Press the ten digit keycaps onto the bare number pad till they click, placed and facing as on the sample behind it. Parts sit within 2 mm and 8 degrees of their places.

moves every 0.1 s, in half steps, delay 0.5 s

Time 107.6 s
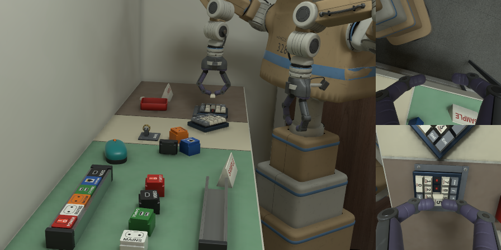C518 R527604654500600500400500508010t500486630i500512631e512506698 L579599553500600500525500403039t500529630i500473631e623508529

R500520502
R500510502
R500506502500500500500
R502502502
R502500502
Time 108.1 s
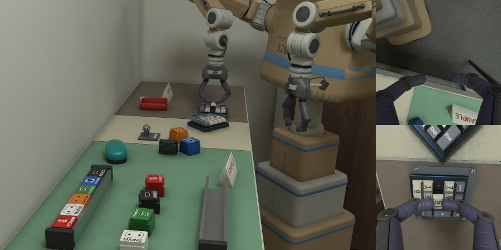C518 R528613654500600500400500509010t500486630i500512631e510512695 L579599553500600500525500403039t500529630i500473631e623508529

hold
hold
R502498502t500503498i500496498
Rt500501500i500499500
R502496502t500498500i500502500
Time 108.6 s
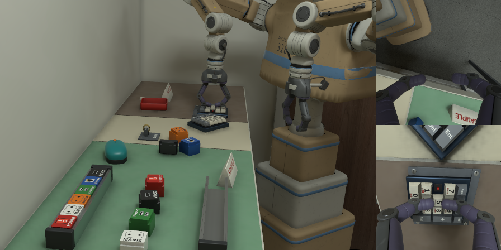C518 R528615654500600500400500509010t500486630i500512631e510514694 L579599553500600500525500403039t500529630i500473631e623508529

R502494502
R500494502t500499500i500503500
R500492502t500506500i500495500
Rt500506500i500495500
R500494502t500505500i500495500
R500498502t500504500i500495500
R500502502i500495500
R502506502t500503500i500495500
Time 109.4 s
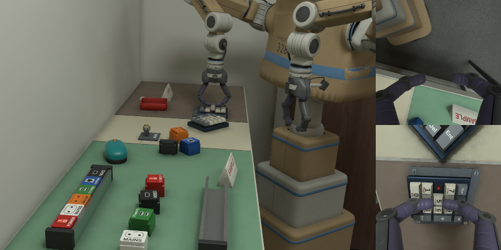C518 R528614654500600500400500509013t500484630i500514631e510513694 L579599553500600500525500403039t500529630i500473631e623508529

R502510502t500499500i500499500
R502514502t500503498i500495497
R502518504t500507496i500489493
R502518504t500511494i500483490
R502520504
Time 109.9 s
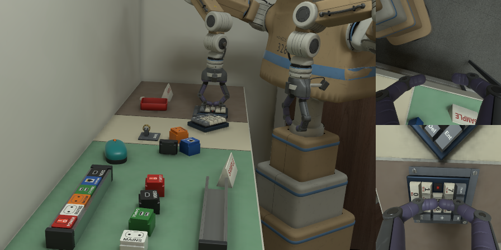C518 R528614654500600500400500509000t500492630i500507631e510513694 L579599553500600500525500403039t500529630i500473631e623508529

R500518504t500509496
hold
hold
R500498504t500507498i500487494
R500476504500502500500t500499501i500497499
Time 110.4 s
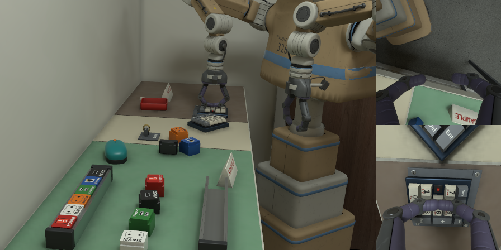C518 R528616653500600500400500509000t500494627i500505627e509515694 L579599553500600500525500403039t500529630i500473631e623508529

R499454504500506500500t500491502i500510502
R497440506500512500500t500488502i500514502
R489448511500530500500e509466525
R478464517500550500500e504478530
R465482525500572500500
R458492531500590500500
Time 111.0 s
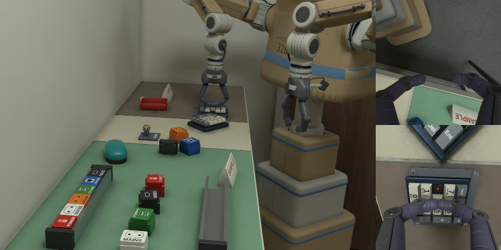C518 R528614653500600500400500509000t500493628i500504629e510514694 L579599553500600500525500403039t500529630i500473631e623509529

R454498534500600500500
R454498534500602500500
R454498532502600502500
R454498532502600502500e496508531
R454498532500600502500e498508531
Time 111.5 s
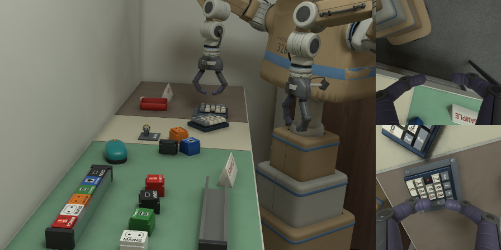C518 R523604657500600500410500544020t500481630i500518631e511507703 L579599553500600500525500403039t500529630i500473631e623508529

R454498534500602502500e498512531
R456500534500600500500e497514527
R454498532500602500500
R454498532500600502500
R454498532500602502500
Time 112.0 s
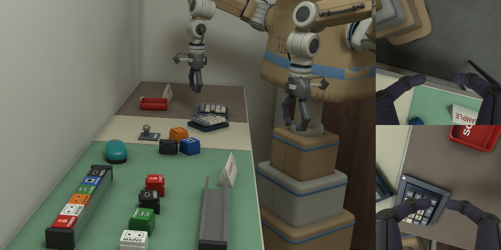C518 R508603666500600500492500600021t500481630i500518631e508511716 L579599553500600500525500403039t500529630i500473631e623508529

R456498532502600500500
R456498532502602500500
R456496532500602502500e499510508
R454496532500602502500e502496504
R454496532500600502500e502494498
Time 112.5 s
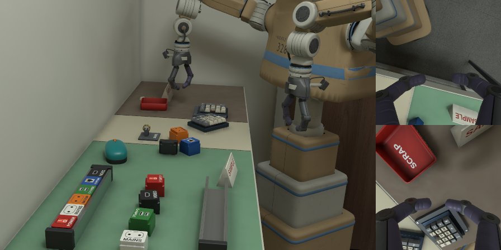C518 R496604674500600500570500571021t500481630i500518631e508514723 L579599553500600500525500403039t500529630i500473631e623508529

R454496532502602502500
R454498532500602502500
R455498530500600502500
R456498532500602500500e497504488
R456498532500600500500e496500480
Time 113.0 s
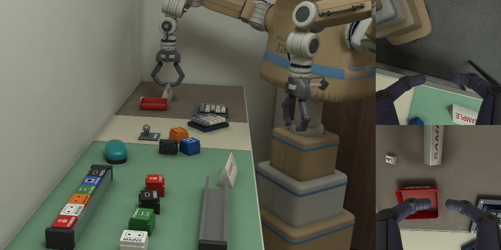C518 R482604683501600500597499476021t500481630i500518631e508516727 L579599553500600500525500403039t500529630i500473631e623509529

R455496530502598502500
R459502529502592502500
R466524522500576502500
R476546517500558502500
R487558512500534502500
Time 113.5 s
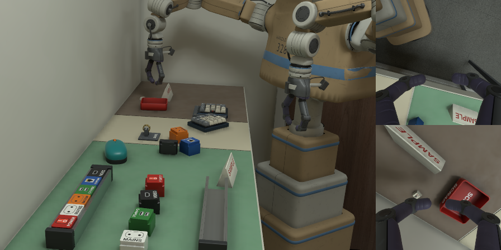C518 R470604691501600500545499411021t500481630i500518631e507519727 L579599553500600500525500403039t500529630i500473631e623508529

R495554507500516502500
R500532504
R504508500
R504498500500500500500
hold
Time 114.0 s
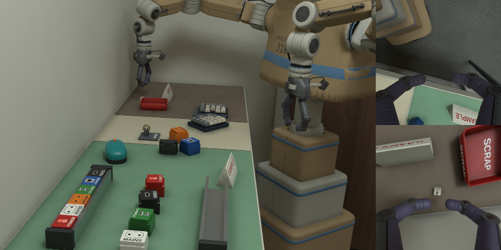C518 R460609698500600500470500405021t500481630i500518631e505525723 L579599553500600500525500403039t500529630i500473631e623508529

hold
hold
hold
R506496499
R508496497
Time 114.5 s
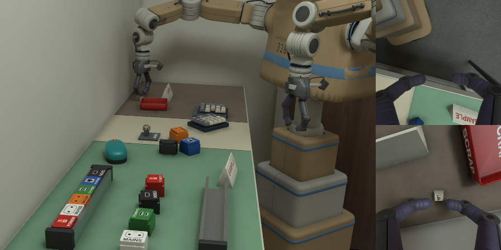C518 R459617698500600500463500407021t500481630i500518631e504529722 L579598553500600500525500403039t500529630i500473631e623508529

hold
hold
hold
R502506500500496500500
R502516500500494500500
R502516500
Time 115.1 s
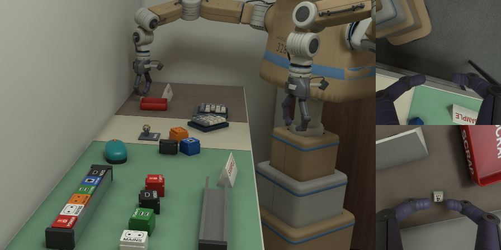C518 R459617698500600500463500407021t500481630i500518631e504529722 L579599553500600500525500403039t500529630i500473631e623508529

R504510500t500506500i500495500
R504504500
R504500500t500505500i500495500
Rt500503500i500495500
Rt500500499i500498500
Ri500497498
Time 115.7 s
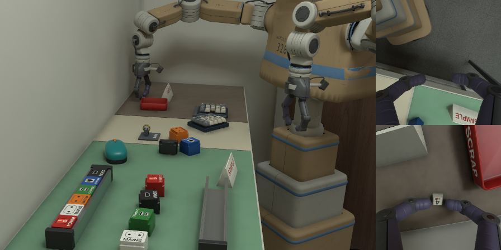C518 R459620698500600500466500406020t500481630i500518631e504531721 L579599553500600500525500403039t500529630i500473631e623508529

Rt500502497i500494496
Rt500504497i500492495
Ri500493497
Rt500505498
hold
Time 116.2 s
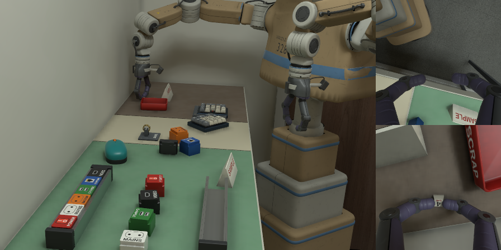C518 R459621698500600500466500406010t500486630i500513631e504532721 L579599553500600500525500403039t500529630i500473631e623508529

R504492500
R509468495500498500500
R521440487t500505497i500492496
R549420470500494500500e511446521
R576418450500492500500e514438518
R599442433500490500500e513446504
R610478426500488498500e507468489
R615494419500488498500e501480474
